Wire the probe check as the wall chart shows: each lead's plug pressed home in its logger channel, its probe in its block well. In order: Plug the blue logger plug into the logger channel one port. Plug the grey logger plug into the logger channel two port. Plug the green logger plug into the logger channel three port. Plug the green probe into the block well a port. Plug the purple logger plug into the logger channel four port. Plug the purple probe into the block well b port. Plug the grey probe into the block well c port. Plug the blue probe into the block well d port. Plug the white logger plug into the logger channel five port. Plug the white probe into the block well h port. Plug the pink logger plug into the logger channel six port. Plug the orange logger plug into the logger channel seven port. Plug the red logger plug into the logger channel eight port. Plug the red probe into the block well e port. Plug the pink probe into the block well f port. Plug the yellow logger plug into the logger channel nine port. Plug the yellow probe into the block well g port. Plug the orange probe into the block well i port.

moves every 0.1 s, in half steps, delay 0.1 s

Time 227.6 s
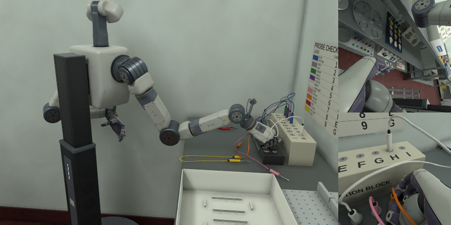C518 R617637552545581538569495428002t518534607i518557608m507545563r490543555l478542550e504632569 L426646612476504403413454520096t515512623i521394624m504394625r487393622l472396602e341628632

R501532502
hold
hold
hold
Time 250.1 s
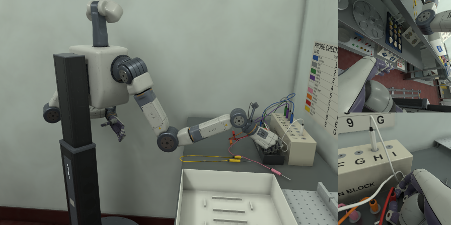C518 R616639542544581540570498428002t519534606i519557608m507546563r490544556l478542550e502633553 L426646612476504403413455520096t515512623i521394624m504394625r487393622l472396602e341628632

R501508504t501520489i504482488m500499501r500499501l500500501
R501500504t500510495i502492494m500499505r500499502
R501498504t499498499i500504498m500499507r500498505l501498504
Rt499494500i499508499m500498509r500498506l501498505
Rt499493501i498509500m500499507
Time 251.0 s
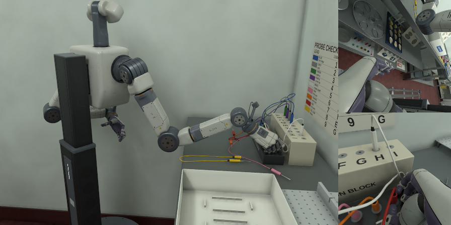C518 R616639543543581540570498429013t517528607i517567608m507543574r490541563l478539557e502633553 L426646612476504403413454520096t515512623i521394624m504394625r487393622l472396602e341628632

Rr500500502l501500502
hold
R497496499i500499500
R494488496r500499501l500500501
R488474492499500498500
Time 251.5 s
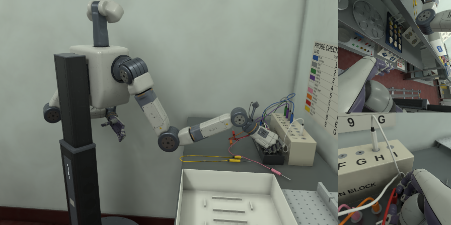C518 R616639543543581540570498429012t518529607i517568608m507543574r490541565l479539559e502633553 L426646612476504403413454520096t515512623i521394624m504394625r487393622l472396602e341628632

R479458491496498495500i500499501
R469448497491494488500
R460444507484492481500i500499500
R454446520475488469500
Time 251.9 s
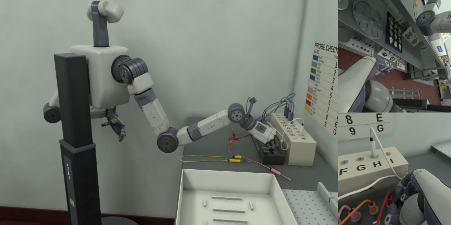C518 R613631541545581538571494430011t518529607i517566608m507543574r490540566l479539560e501633551 L426646612476504403413454520096t515512623i521394624m504394625r487393622l472396602e341628632

R449452535467484459500
R445460547463480454500e399530484
R446464549461480451500e394520454
R449468550461478451500e396508427
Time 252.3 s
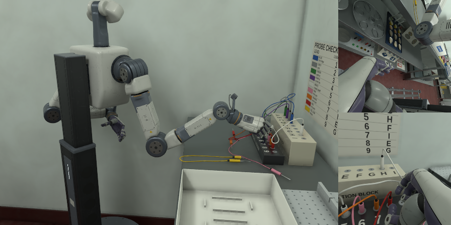C518 R604622546560575528572464440011t517529607i517566608m507543574r490540566l479539560e486639550 L426646612476503403413454520096t515512623i521394624m504394625r487393622l472396602e341628632

R453474551461476451500e407500438
R459480548461474451500e420498460
R463486547461472451500
R468490545461472451500
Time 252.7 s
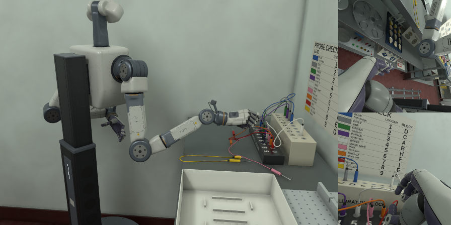C518 R595615555579558521562430464011t517529607i517566608m507543574r490540566l479539560e469640539 L426646612476504403413454520096t515512623i521394624m504394625r487393622l472396602e341628632

R472492543461472451500
R476496542460470453500
R476496542460470453500
R479496538461468455500
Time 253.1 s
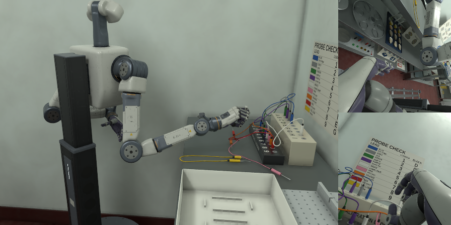C518 R590613564590537524539408495011t517529607i517566608m507543574r490540566l479539560e460639536 L426646612476504403413454520096t515512623i521394624m504394625r487393622l472396602e341628632

R480498538461468455500
R484500536460466458500
R486502536459464460500
R488502535459462462500
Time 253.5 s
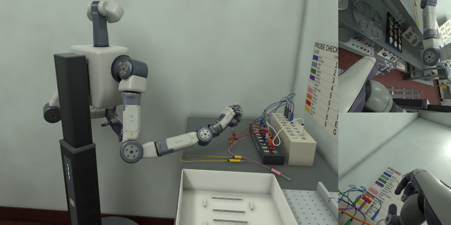C518 R586611571592517536508404525011t517529607i517566608m507543574r490540566l479539560e462637529 L426646612476504403413454520096t515512623i521394624m504394625r487393622l472396602e341628632

R489502537458462463500
R490502536458462463500
R492502535456462466500
R494504534457462467500
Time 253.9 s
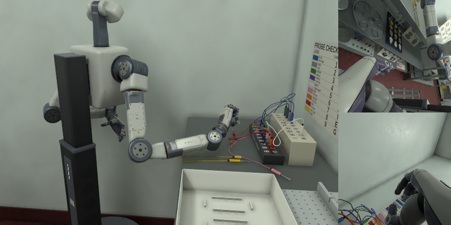C518 R583611579584507554476416549011t517529607i517566608m507543574r490540566l479539560e473631518 L426646612476504403413454520096t515512623i521394624m504394625r487393622l472396602e341628632

R497506536456460470500
R499508535454458475500
R501510536453458478500
R501512536451458480500
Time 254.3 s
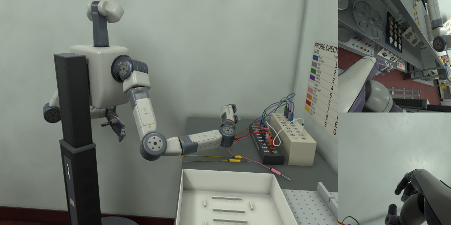C518 R582612586569509572446440559011t517529607i517566608m507543574r490540566l479539560e488621510 L426646612476504403413454520096t515512623i521394624m504394625r487393622l472396602e341628632

R502510538451460480500
R504512537450458483500
R507516540451458485500
R511522539449460490500
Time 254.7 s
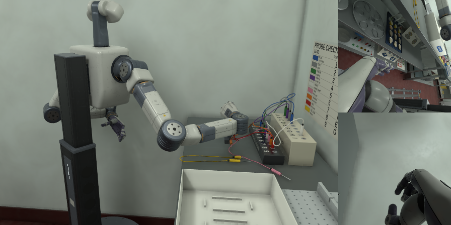C518 R581615594550526583424468556011t517529607i517566608m507543574r490540566l479539560e506607506 L426646612476504403413454520096t515512623i521394624m504394625r487393622l472396602e341628632

R515528539448462494500
R518532536448464499500
R523536536449464501500
R521538537449466503500
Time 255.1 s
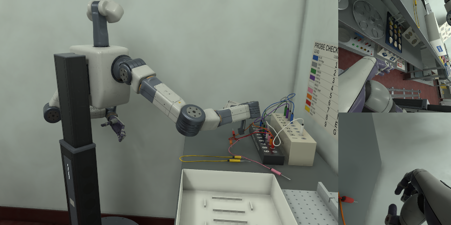C518 R583621601530551580410489541011t517529607i517566608m507543574r490540566l479539560e523595513 L426646612476504403413454520096t515512623i521394624m504394625r487393622l472396602e341628632

R522542539451466502500
R519544538453470501500
R515544533462476502500
R509540524474484499500
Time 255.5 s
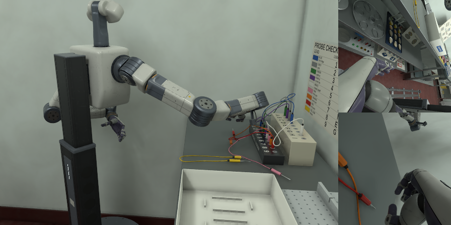C518 R586631607513575565402498522011t517529607i517566608m507543574r490540566l479539560e536593534 L426646612476503403413454520096t515512623i521394624m504394625r487393622l472396602e341628632

R504534511485490500500
R501526504
hold
hold
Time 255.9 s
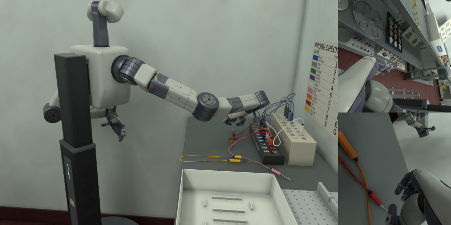C518 R587638610508583555401500514011t517529607i517566608m507543574r490540566l479539560e539592544 L426646612476503403413454520096t515512623i521394624m504394625r487393622l472396602e341628632

hold
R502512506500498500500
R504524511
R506532515501496502500
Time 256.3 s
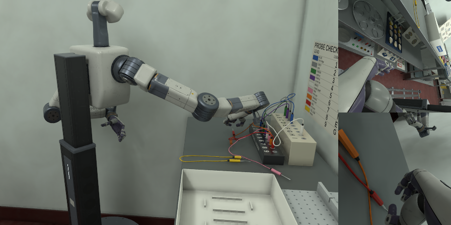C518 R587639610508583555401500514011t517529607i517566608m507543574r490540566l479539560e539592545 L426646612476504403413454520096t515512623i521394624m504394625r487393622l472396602e341628632

R506532515500496500500
R504532511
R500532504
R500528500500500500500
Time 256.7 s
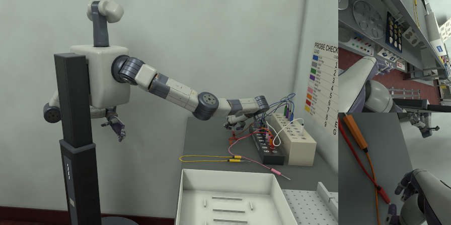C518 R588645613506583556401500511011t517529607i517566608m507543574r490540566l479539560e540593551 L426646612476503403413454520096t515512623i521394624m504394625r487393622l472396602e341628632

R500524500
R500518500
R500514500
hold
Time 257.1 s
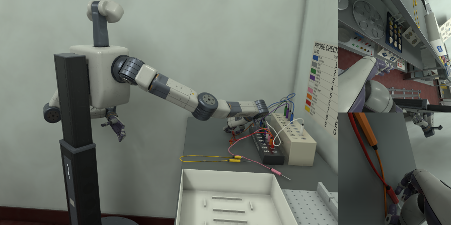C518 R588650613506583556401500511011t517529607i517566608m507543574r490540566l479539560e540594553 L426646612476504403413454520096t515512623i521394624m504394625r487393622l472396602e341628632

R500508500
Rt500499500
hold
hold
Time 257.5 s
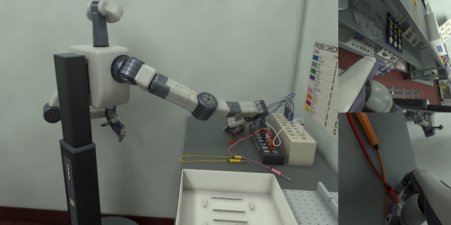C518 R588650613507583556401500511011t517529606i517566607m507543574r490540566l479539560e540594553 L426646612476504403413454520096t515512623i521394624m504394625r487393622l472396602e341628632

hold
hold
R501504497t500504501i500496501
R501500497
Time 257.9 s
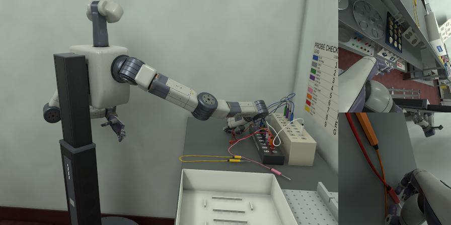C518 R588650613506583556401500511011t517529606i517566607m507543574r490540566l479539560e540594554 L426646612476504403413454520096t515512623i521394624m504394625r487393622l472396602e341628632

Ri501495500
Rt501503500i501495500
Ri501495500
Rt500498499i500495500
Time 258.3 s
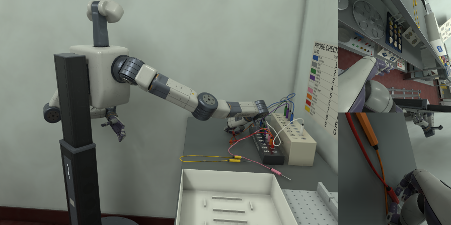C518 R588650613506583556401500511005t517533607i518561608m507543574r490540566l479539560e540594553 L426646612476504403413454520096t515512623i521394624m504394625r487393622l472396602e341628632

R500502500t500498499i500499500
Rt501507496i501493496m500500499r500501498l500500499
Rt502516492i503487491m500500497r500500497l501500497
Rt503520489i504483488r500500497
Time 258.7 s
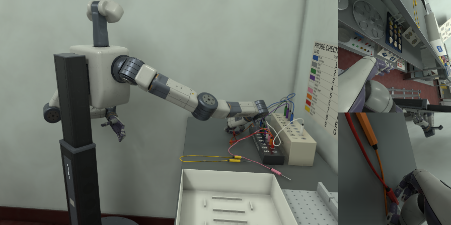C518 R588650613506583556401500511003t517532606i518557607m507543574r490540566l479539560e540594553 L426646612476504403413454520096t515512623i521394624m504394625r487393622l472396602e341628632

Rt502518490i503484490m500500497r500500497l501501497
Rt502517491i503485491m500500497r500500497l501500497
Rt502517490i503484490m500500497r500500497
R500500500t502519489i503482488m500500497r500500497l500500498
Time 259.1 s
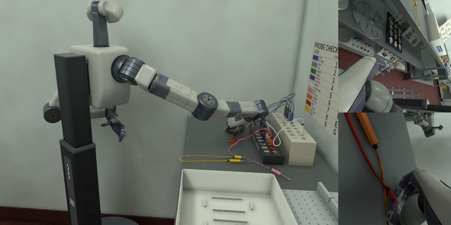C518 R588649613506583556401500511002t518534606i519558607m507543570r490540562l479540556e540594553 L426646612476504403413454520096t515512623i521394624m504394625r487393622l472396602e341628632

R500494500t502520487i503481487m500500497r500500497l500500498
R498482501t502519489i503482489m500500497l500500498
R497464499502502499500t501514492i502486492m500500497r500501497l500501498
R498444494508506499500t501510495i501490495m500500497l500501498
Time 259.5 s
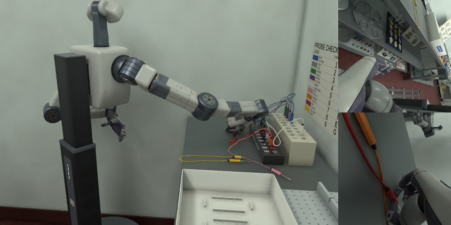C518 R588648613506583556401500511002t518534607i519557608m507544566r490540559l479539553e540594552 L426646612476503403413454520096t515512623i521394624m504394625r487393622l472396602e341628632

R501428491516512498500
R508418482525520499500t501512493i501489493m500501498r499501499l500501499
R514416475535528497500t502514492i503487492r499502499e474504418
R518414469545534495500t502516490i503485490l500501500
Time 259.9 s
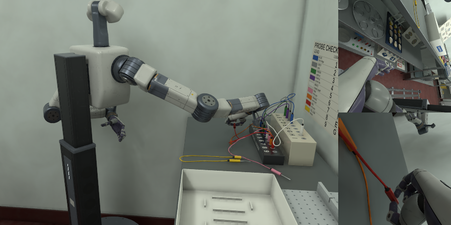C518 R589636612512578562402500519002t518534607i518557608m507544563r490541556l479541551e538593542 L426646612476503403413454520096t515512623i521394624m504394625r487393622l472396602e341628632

R519416467552538495500t502518489i504483489m500501500
R521416466554540494500t502520487i504482487r500501500
R524418467554540496500t503521487i504481486
R523426470553540499500
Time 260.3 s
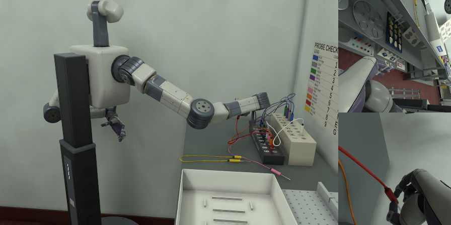C518 R593619607531555578409493541002t518534607i519557608m507545562r490543556l478542551e531594525 L426646612476504403413454520096t515512623i521394624m504394625r487393622l472396602e341627632

R523438472552540501500e445540457
R523452472552542506500
R525464471554542511500
R525472471553540516500
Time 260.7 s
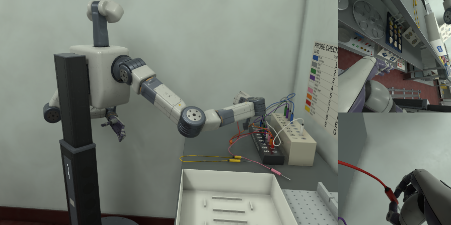C518 R598605601552528581422476558002t518534607i518557608m507545562r490543556l478542551e521600515 L426646612476504403413454520096t515512623i521394624m504394625r487393622l472396602e341628632

R524476473553540516500
R524476473552540516500
R524478473552538516500
R524480473550536519500
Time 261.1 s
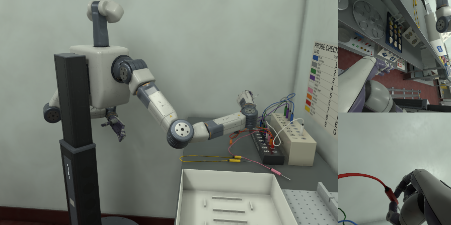C518 R604599595570509571443447563002t518534607i518557608m507545562r490543556l478542551e511613517 L426646612476504403413454520096t515512623i521394624m504394625r487393622l472396602e341628632

R525482475552536523500
R525486475551534527500
R525488475550532530500
R525488475550530530500
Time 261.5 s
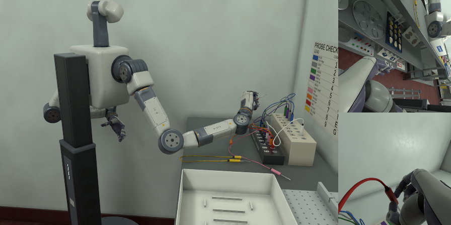C518 R609595590584500553467420551003t518534607i518557608m507545562r490543556l478542551e502625527 L426646612476504403413454520096t515512623i521394624m504394625r487393622l472396602e341628632

R527488475551528532500
R527490475552528533500
R527488475550526534500
R527490475550526534500
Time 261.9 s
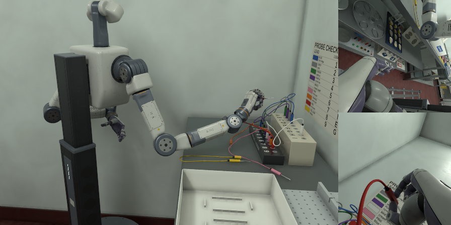C518 R615593584593504537494403525003t518534607i518557608m507545562r490543556l478542551e496633539 L426646612476504403413454520096t515512623i521394624m504394625r487393622l472396602e341628632

R528490472549522537500
R528490472549520539500
R529490469550516540500
R530490471550516540500
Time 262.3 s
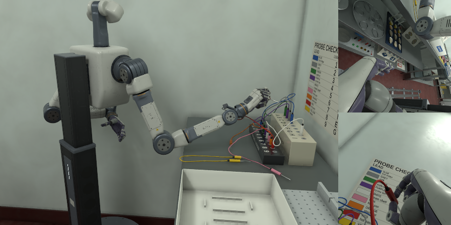C518 R620591578595517527520402492003t518534607i518557608m507545562r490543556l478542551e495636553 L426646612476503403413454520096t515512623i521394624m504394625r487393622l472396602e341628632

R531490469548514541500e532486554
R531490469549514543500e540480549
R532488466549512543500e550472540
R534486465549508543500e559466535
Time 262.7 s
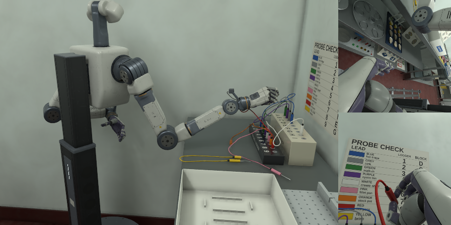C518 R626591572590534527543420459003t518534607i518557608m507545562r490543556l478542551e500634563 L426646612476503403413454520096t515512623i521394624m504394625r487393622l472396602e341628632

R533484463547504544500
R535484463548502546500t501521486
R535482463548500546500
R536484465545500545500
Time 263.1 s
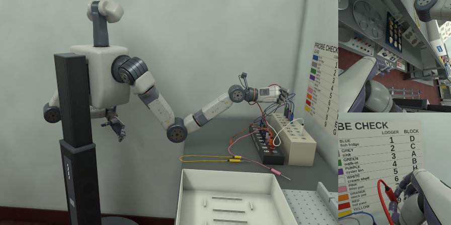C518 R632588566579549538560452436003t518534607i518557608m507545562r490543556l478542551e512626569 L426646612476503403413454520096t515512623i521394624m504394625r487393622l472396602e341628632

R535490469542498542500
R533502481535498534500
R533510491527500526500
R527516502517500517500
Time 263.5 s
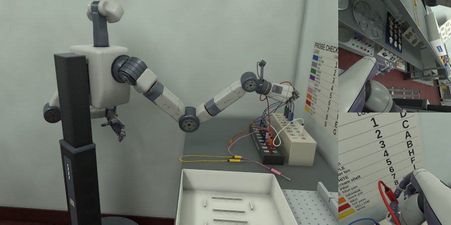C518 R638587561564555553569489428003t518534607i518557608m507545562r490543556l478542551e526614570 L426646612476503403413454520096t515512623i521394624m504394625r487393622l472396602e341628632

R520516507t501517489i504484489
R511512506t500513492i502488492m500500499r500501499l500501499
Rt500510494i502490494
R501502502
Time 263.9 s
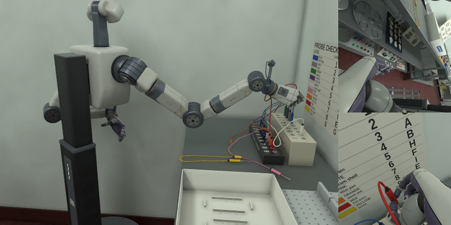C518 R642590562560556558570500428002t517534607i521557608m507545562r490543556l478542551e529610571 L426646612476503403413454520096t515512623i521394624m504394625r487393622l472396602e341628632

Ri496492495m500500501
hold
hold
hold
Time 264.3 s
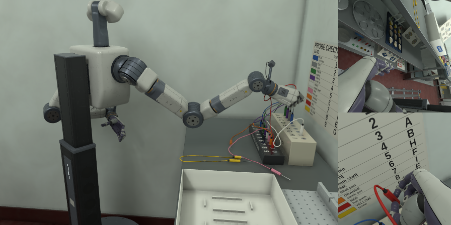C518 R642590562560556558569500428002t515535606i519557609m507545562r490544555l478543550e529610571 L426646612476504403413454520096t515512623i521394624m504394625r487393622l472396602e341628632

Rt503508496i501490493l501499501
R503500501
R508502510508500499500
R519506521516500496500
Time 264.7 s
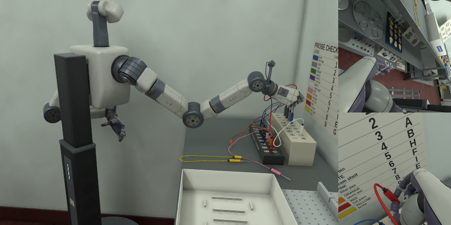C518 R642590562560556558569500428002t516534606i518557608m507545563r490544555l478542551e529610571 L426646612476504403413454520096t515512623i521394624m504394625r487393622l472396602e341628632

R528514532525500492500
R531524535526502490500
R524538527520502492500
R513550516
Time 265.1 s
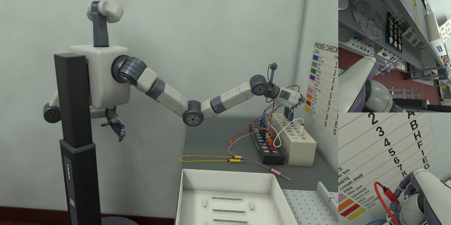C518 R647592568562545564569507428002t517534606i518557608m507545563r490544555l478542551e529609574 L426646612476504403413454520096t515512623i521394624m504394625r487393622l472396602e341628632

R503556503504500499500
R500554500
R500544500
R500532500
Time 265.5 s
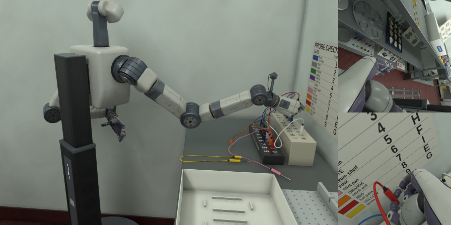C518 R649602570563541566570509429002t517534606i518557608m507545563r490544555l478542551e527612575 L426646612476504403413454520096t515512623i521394624m504394625r487393622l472396602e341628632

R500520500
hold
hold
hold
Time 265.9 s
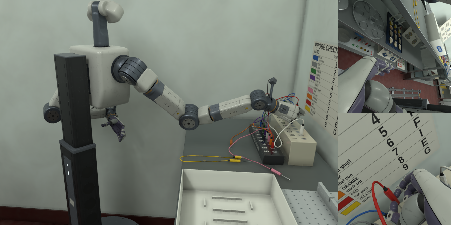C518 R649606570563541566570509429002t517534606i518557608m507545563r490544555l478542551e525614574 L426646612476504403413454520096t515512623i521394624m504394625r487393622l472396602e341628632

R498502501496500495500
R498504501492500490500
R498506501489500487500
R500506500489500487500
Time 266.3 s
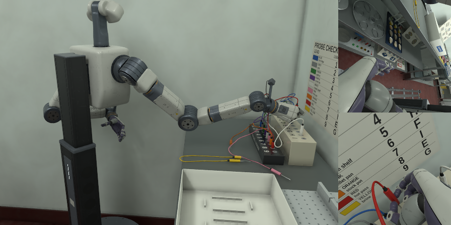C518 R648607570564540565570504428002t517534606i518557608m507545563r490544555l478542551e524615574 L426646612476504403413454520096t515512623i521394624m504394625r487393622l472396602e341628632

R500508500494500490500
R500510500
R500512500499500498500
R500512500
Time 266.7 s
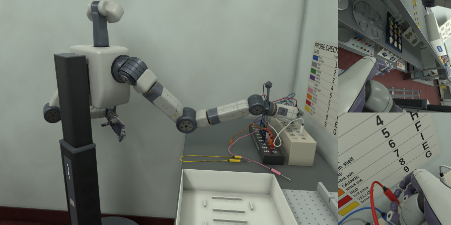C518 R649608570567539563570497428002t517534606i518557608m507545563r490544555l478542551e522617573 L426646612476504403413454520096t515512623i521394624m504394625r487393622l472396602e341628632

R500512500
R500510500
hold
R500504500
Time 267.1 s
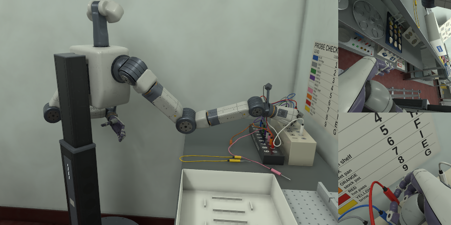C518 R649610570567539563570497428002t517534606i518557608m507545563r490544555l478542551e522618573 L426646612476504403413454520096t515512623i521394624m504394625r487393622l472396602e341628632

hold
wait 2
R500506500
R500516500
R500522500495502504500
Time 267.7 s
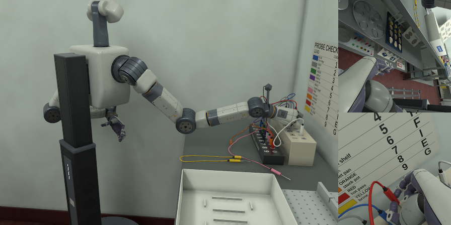C518 R649611570567539563570497428002t517534606i518557608m507545563r490544555l478542551e522618573 L426646612476504403413454520096t515512623i521394624m504394625r487393622l472396602e341628632

R500520500486502514500
R501514502480502521500
R501512502478500526500
R501516502474500527500
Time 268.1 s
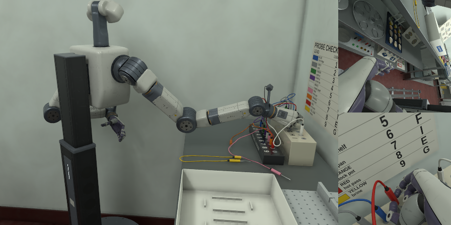C518 R649615570564550559569496428003t518534606i518557608m507545563r490544555l478542551e522617573 L426646612476504403413454520096t515512623i521394624m504394625r487393622l472396602e341628632

R502518499473502530500t501512494i502489494r500499500
R502518499471502531500t501514493i503487493
R500516500471502531500t501516491i503485491
R499522503471502531500t501518490i504484490
